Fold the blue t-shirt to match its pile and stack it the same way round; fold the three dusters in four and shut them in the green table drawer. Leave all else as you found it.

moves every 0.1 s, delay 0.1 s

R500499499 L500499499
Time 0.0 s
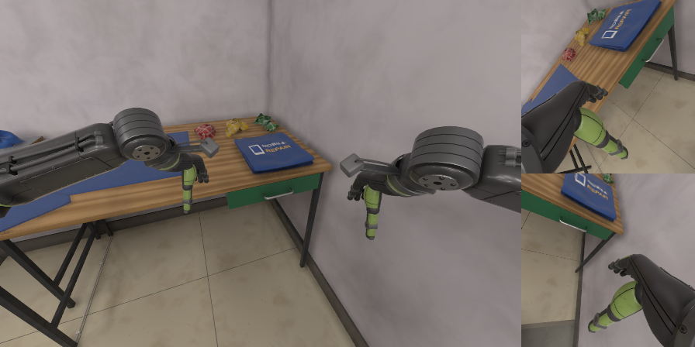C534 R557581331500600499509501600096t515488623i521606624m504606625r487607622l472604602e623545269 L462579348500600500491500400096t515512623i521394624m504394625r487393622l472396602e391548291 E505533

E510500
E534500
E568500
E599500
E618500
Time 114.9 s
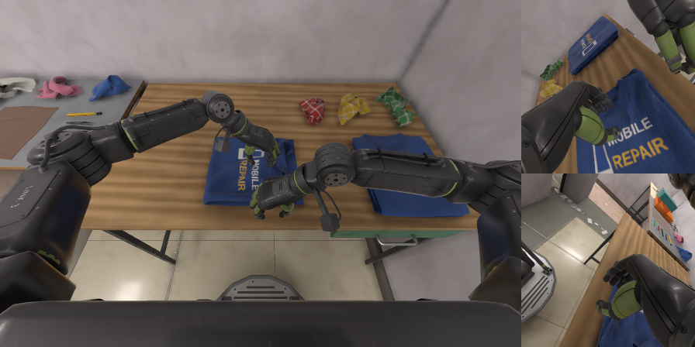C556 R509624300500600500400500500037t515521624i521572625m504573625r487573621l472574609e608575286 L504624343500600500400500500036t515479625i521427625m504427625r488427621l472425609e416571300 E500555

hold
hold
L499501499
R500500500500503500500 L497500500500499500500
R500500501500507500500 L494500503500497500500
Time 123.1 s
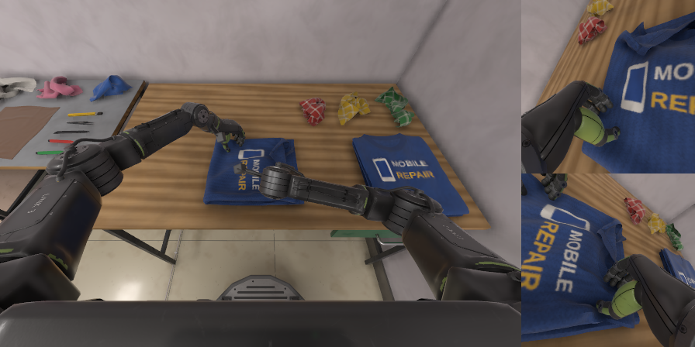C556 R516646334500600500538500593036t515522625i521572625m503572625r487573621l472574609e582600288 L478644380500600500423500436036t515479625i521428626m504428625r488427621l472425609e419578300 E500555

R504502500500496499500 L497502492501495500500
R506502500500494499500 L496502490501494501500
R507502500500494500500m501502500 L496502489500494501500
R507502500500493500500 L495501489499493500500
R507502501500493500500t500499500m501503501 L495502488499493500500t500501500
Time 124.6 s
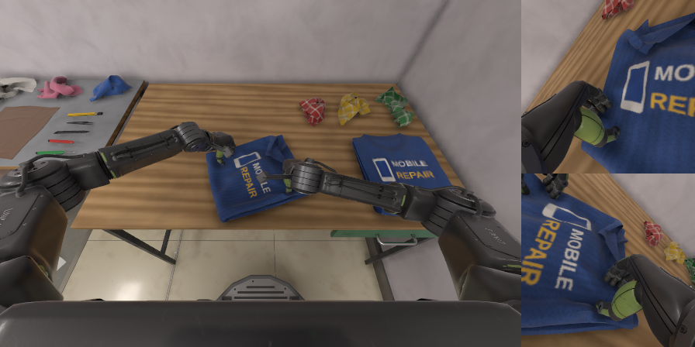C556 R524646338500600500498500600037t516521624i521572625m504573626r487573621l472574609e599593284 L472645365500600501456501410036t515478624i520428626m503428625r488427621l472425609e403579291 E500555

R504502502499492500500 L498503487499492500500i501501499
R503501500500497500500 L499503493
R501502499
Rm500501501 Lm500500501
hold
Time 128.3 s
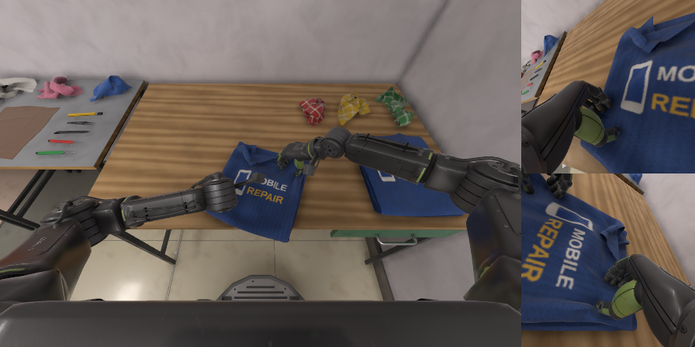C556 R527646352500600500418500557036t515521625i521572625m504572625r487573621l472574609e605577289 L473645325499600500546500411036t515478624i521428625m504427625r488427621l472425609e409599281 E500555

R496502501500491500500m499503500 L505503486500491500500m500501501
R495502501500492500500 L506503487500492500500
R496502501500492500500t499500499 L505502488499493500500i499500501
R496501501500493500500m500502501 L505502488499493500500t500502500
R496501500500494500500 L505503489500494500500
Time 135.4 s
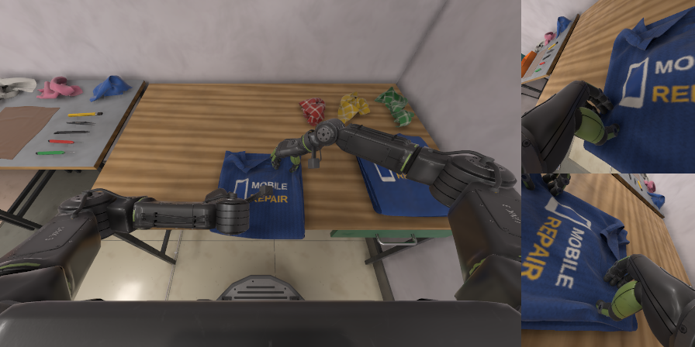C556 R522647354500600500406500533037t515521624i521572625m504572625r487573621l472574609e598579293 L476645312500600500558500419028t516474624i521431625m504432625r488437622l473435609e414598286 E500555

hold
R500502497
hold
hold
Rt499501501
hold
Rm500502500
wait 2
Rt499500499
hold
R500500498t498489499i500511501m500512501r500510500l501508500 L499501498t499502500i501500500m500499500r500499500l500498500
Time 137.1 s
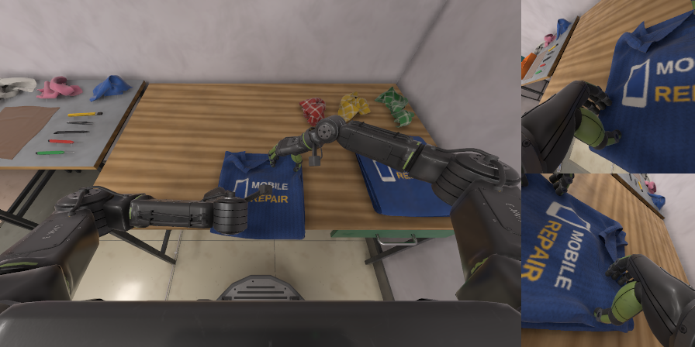C556 R523643354501600500405501532065t514507624i521586626m504588625r487583621l473584610e598577293 L476642311500600500556500417052t515486624i521420625m504420625r488422622l472420610e414597286 E500555

R500489497t502519499i500493499m500496499 L500490500500502500500e498488508
R500490497500502501500t502529496i500489499m500495499 L501491500500503500500r500499500
R499490497501502500500t500503500i500497500m500497500r500496500l500496500 L501492500500503500500
R500490497501503500500t499487502i500504501r500502500l500502500 L500492500500503500500
R500491495500504501500t499483502 L499493500500503500500
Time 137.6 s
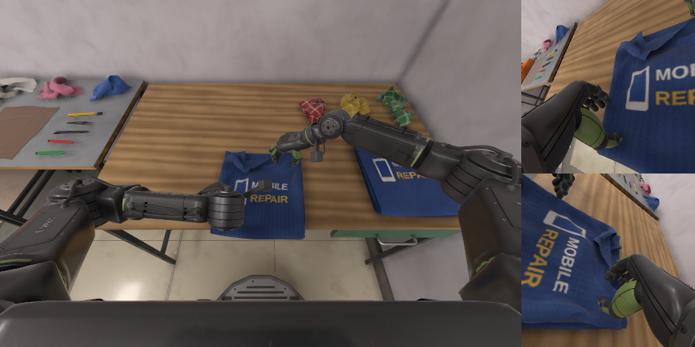C556 R522638353500600500406499535041t515524623i521578625m504582625r487579621l473581610e601575293 L476637312500600500553500415057t515489624i521418625m504417625r487417621l472416609e413592289 E500555

R501492494500505501500i500503500 L500493501500504500500
R500492493501506501500 L500493502501504501500
R501492492501508501500 L500493501501504501500
R501492491501509502500 L499494501501504500500
R501492490501509502500 L499493502501505500500
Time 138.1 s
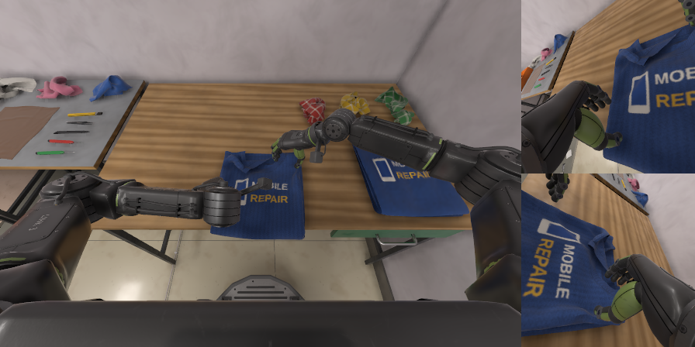C556 R523633351497600501411497546056t515511624i521582625m504582625r487583621l473585610e605572290 L476633313500600501546501411057t515489624i521418625m504417625r487417621l472416609e411589290 E500555

R500493489501510502500 L500493502501505501500
R501494488501511501500 L500494502501505501500
R501494487501512501500 L500495502501505500500
R502494487501513502500e504501496 L499495503501506500500
R501495486502514502500e503503496 L499495503501506500500
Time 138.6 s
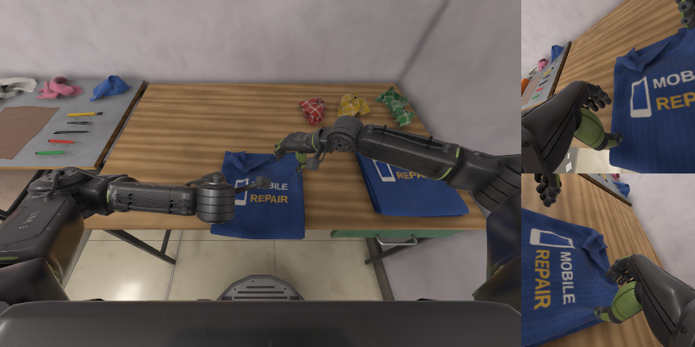C556 R524629346495600504423493563056t515511624i521582625m504582625r487583621l473585610e610572286 L476629316499600503538503407057t515489624i521418625m504417625r487417621l472416609e409586291 E500555

R501495485502515502500 L499496503502506501500
R501495484502516502500 L499497503502506501500
R502496483502517502500 L499497503502507500500
R501496483503517502500 L499497504502507500500
R501497483503518502500 L499497504502507501500
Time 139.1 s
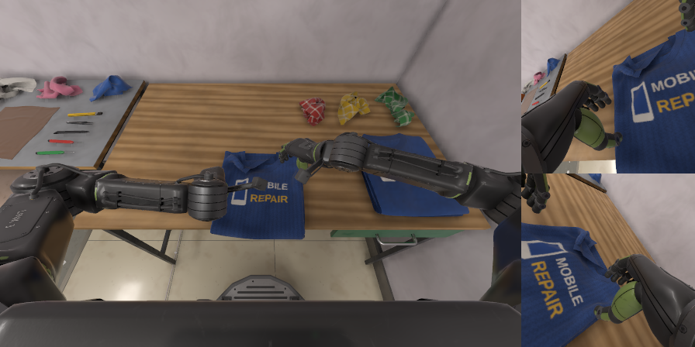C556 R525626338493599511445487582056t515511624i521582625m504582625r487583621l473585610e613575281 L475626318499600506526506404057t515489624i521418625m504417625r487417621l472416609e406582291 E500555

R501497484503517501500 L500498503502506501500e493490501
R501498487502513501500 L500499502501505500500
R500499492501508501500 L499500501501503500500
L499501500
R500501498500501499500 L500501499500501500500
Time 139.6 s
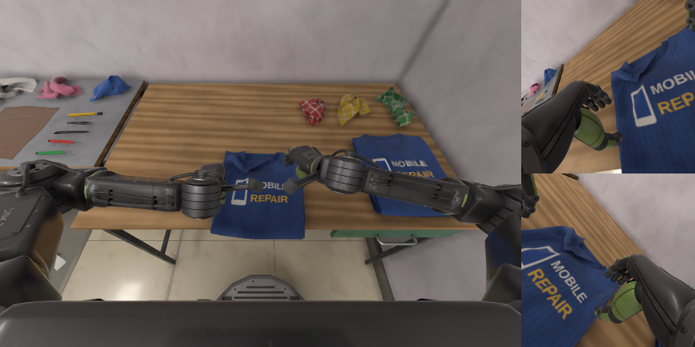C556 R526624333493598516466483592056t515511624i521582625m504582625r487583621l473585610e613581279 L475626321498600508517509402057t515489624i521418625m504417625r487417621l472416609e403579290 E500555

R500501498
hold
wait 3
R499502498 L501501498
hold
L500501498
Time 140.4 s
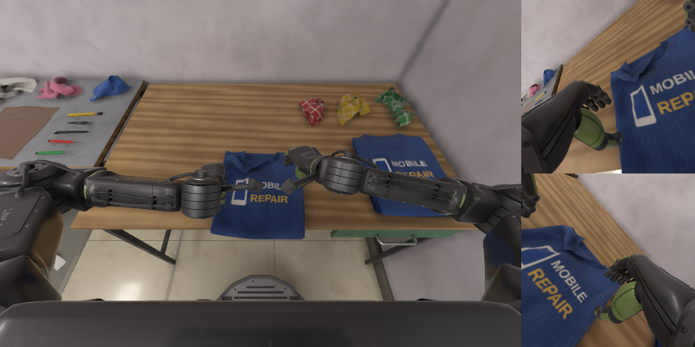C556 R525625333494599516466483593056t515511624i521582625m504582625r487583621l473585610e612581279 L475626320499600508517508402057t515489624i521418625m504417625r487417621l472416609e402579290 E500555

hold
hold
B499500500
B492500500
B479501500
B464502500
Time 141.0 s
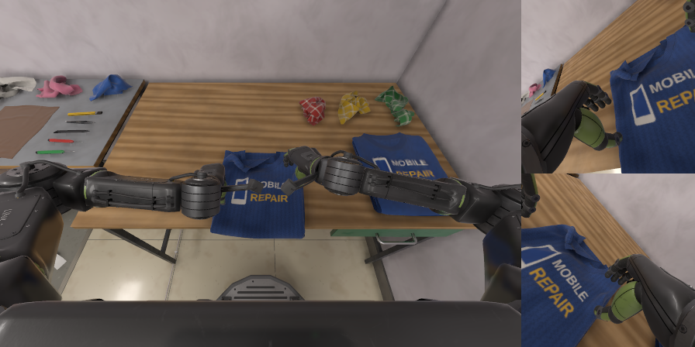C556 R525625332494599516466483593056t515511624i521582625m504582625r487583621l473585610e612581278 L475626320499600508517508402057t515489624i521418625m504417625r487417621l472416609e402579290 E500555

B452502501
B443503501
B441503501
B444503501
B452502501
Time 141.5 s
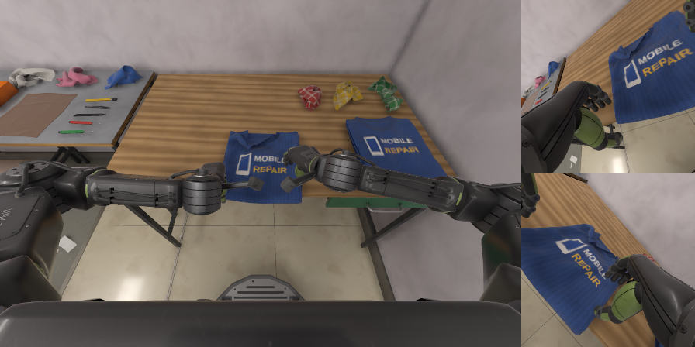C555 R525624337494598516466483592056t515511624i521582625m504582625r487583621l473585610e612582288 L475626324498600509517509402057t515489624i521418625m504417625r487417621l472416609e403579299 E500555

B463502500
B477501500
B491500500
hold
hold
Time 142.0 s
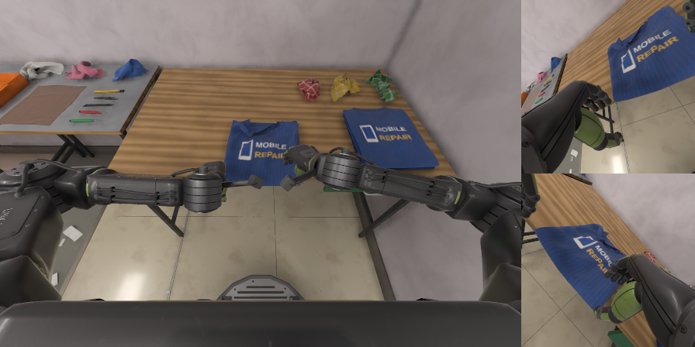C555 R525625338494598517466483592056t515511624i521582625m504582625r487583621l473585610e611582286 L475626325499600509517509402057t515489624i521418625m504417625r487417621l472416609e403579296 E500555

hold
hold
hold
hold
hold
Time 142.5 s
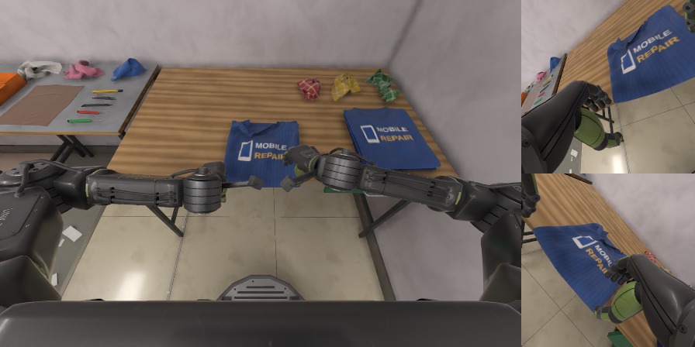C555 R525625337494599516466483592056t515511624i521582625m504582625r487583621l473585610e612581284 L475626324499600508517508402057t515489624i521418625m504417625r487417621l472416609e402579295 E500555

hold
R500499500
R500499498t500493500i500507500m500507500r500507500l500506499 L499499499501501500500t500507500i500493500m500493500r500493500l500493499
R500500494503502501500 L498500498503503500500
R500502490505504501500 L496502496506505501500m500495500
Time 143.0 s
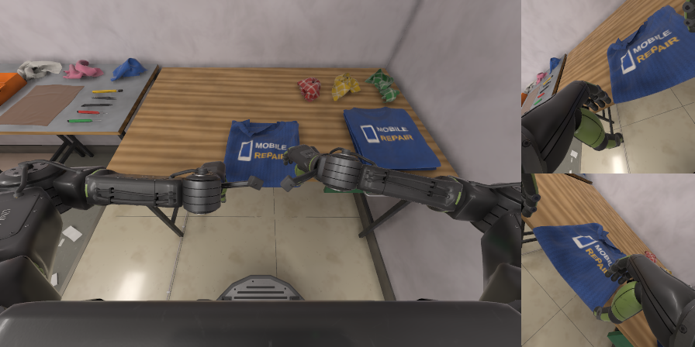C556 R525625336494598517466482593063t514508624i521586626m504586625r487587621l472589609e611581283 L475626324499600509515509402064t515492624i521414625m504413625r487413621l472411609e402579294 E500555

R501504486507505502500l500501500 L493503496509508501500
R501505483510506503500l500501500 L492504496511510501500
R501507483511507503500 L491506496513511500500
R500508484511508503500 L492507496513511500500
R500508487511507502500 L492507497513511500500
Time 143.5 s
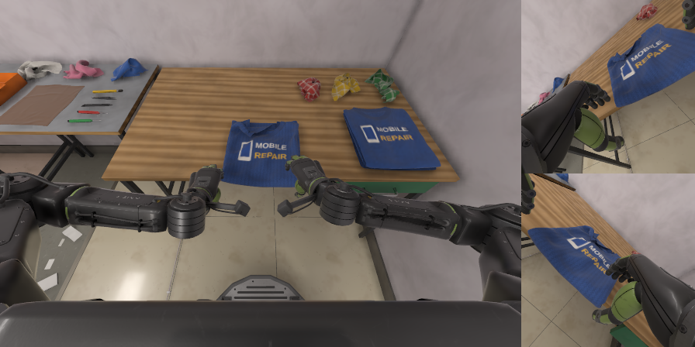C555 R526628330492594533478466592070t514504624i521589625m504589625r487590621l472592608e612589277 L471629324500596528499528404070t515496624i521411625m504411625r487410621l472409608e395579288 E500555

R500508489511507502500 L494507497513511499500e483498481
R500510491511507502500 L495508497513511498500
R500511493512507501500 L496508498513511498500
R500511496512508501500e489518492 L496508498513511497500
R499511498512508501500 L497509499513511496500
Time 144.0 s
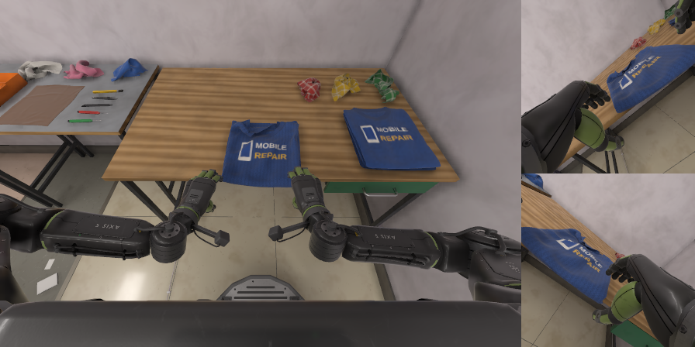C555 R526633326495585553491447584070t514504624i521589625m504589625r487590621l472592608e609600270 L469633324511586549481550416070t515496624i521411625m504411625r487410621l472409608e386579277 E500555

R499512499512507500500 L497510500512511496500
R500514498512507500500 L498510502512511496500
R500516498512507500500 L498510503513510495500
R499517498513507500500 L498512504513510495500
R499517498513508499500 L498513505512511495500e503505501
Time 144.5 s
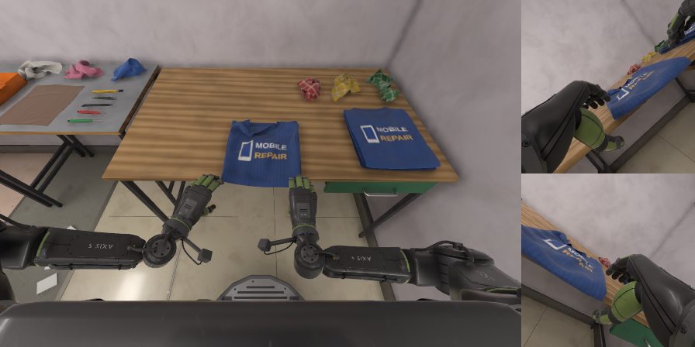C555 R526640326503571570502429571070t514504624i521589625m504589625r487590621l472592608e601609265 L468638325528571564472570434070t515496624i521411625m504411625r487410621l472409608e382581270 E500555

R499517499512508499500 L499512506511511494500
R500514499509506499500 L499509505509508495500
R500510499506504499500 L499507503506506496500
R500504499 L501502501503503498500
R501501499501500500500
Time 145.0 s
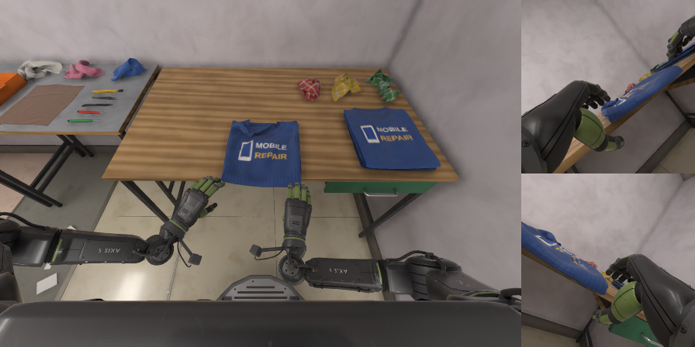C555 R526647326512558581508418557070t514504624i521589625m504589625r487590621l472592608e592617262 L468644328544558569469582451070t515496624i521411625m504411625r487410621l472409608e385584271 E500555

hold
hold
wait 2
R501498500 L500499500
R501497500 L500498501
hold
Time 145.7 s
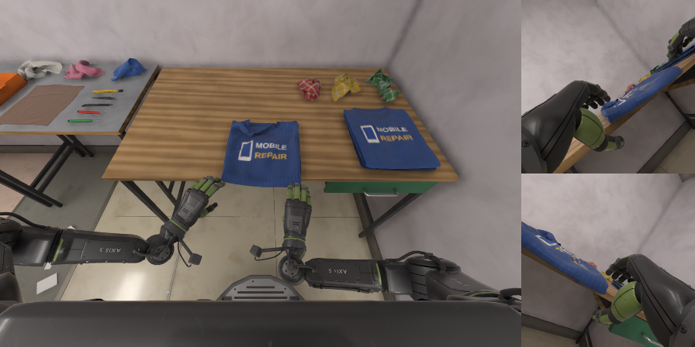C555 R526647326512557581508418557070t514504624i521589625m504589625r487590621l472592608e592617262 L468644328544558569469582451070t515496624i521411625m504411625r487410621l472409608e385584271 E500555

hold
R501499500 L501499499
hold
R501499501 L502499500
R501500504 L503499504
R502500508e499498507 L504500508
R502500513e499497509 L506500512
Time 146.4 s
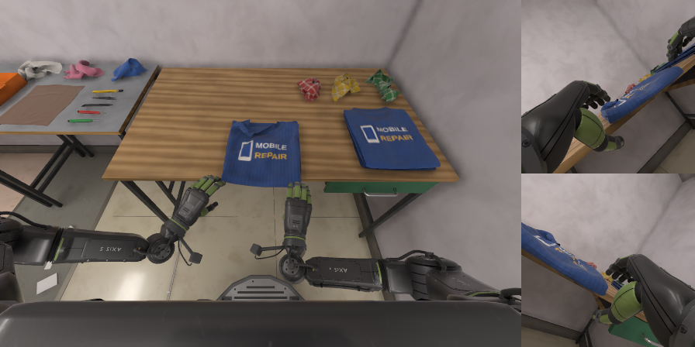C555 R526647327512557581508418557070t514504624i521589625m504589625r487590621l472592608e592616263 L469643330544558569469582451070t515496624i521411625m504411625r487410621l472409608e385584272 E500555

R502500516e499497508 L508500515
R502501516e498497507 L508500517
R503500517 L508501516
R503500517 L508500516
R503501516 L508501515
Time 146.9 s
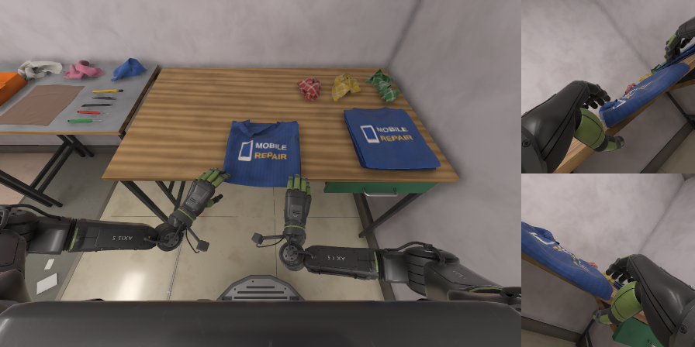C555 R527648335512557581508418557070t514504624i521589625m504589625r487590621l472592608e591615267 L472644338544558569470582451070t515496624i521411625m504411625r487410621l472409608e389586276 E500555

R502500516 L508501515
R502499515 L507500514
R502500511 L505499512
R501500507 L504499507
hold
